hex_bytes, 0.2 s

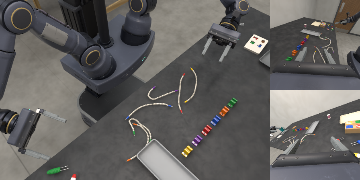R -257 661 274, 93 27 -25, -34 35 -87, 110. L 288 634 590, -50 34 -79, -85 -3 52, 57. Camera 793, -1 82 57, 100 1 0

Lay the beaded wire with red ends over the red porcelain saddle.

80080080080080080000078588898F8EA69A788A53
